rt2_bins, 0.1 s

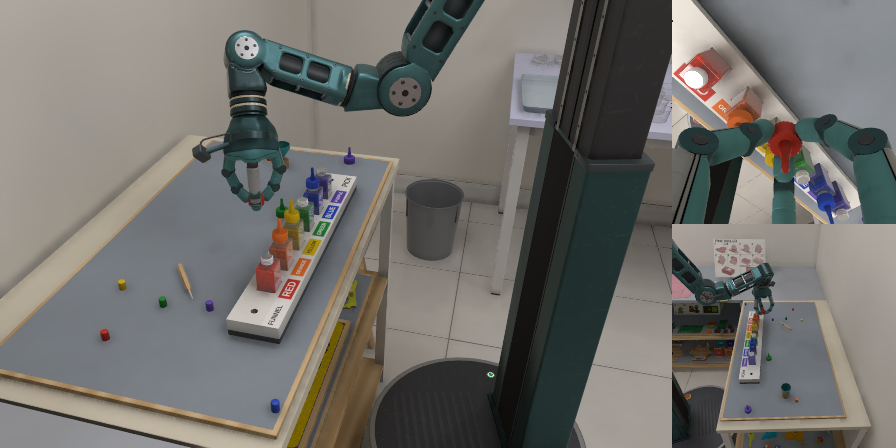R 485 67 169, 1 -7 -100, 12 -99 8, 21, tips 0 -18 152, 17 10 152, -17 10 152. Base. Camera 350 1000 706, 0 -84 -54, -100 1 -1

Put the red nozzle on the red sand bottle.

0 125 146 127 131 128 149 244 128 128 128 128 128 128 128 128 128 128 128 128
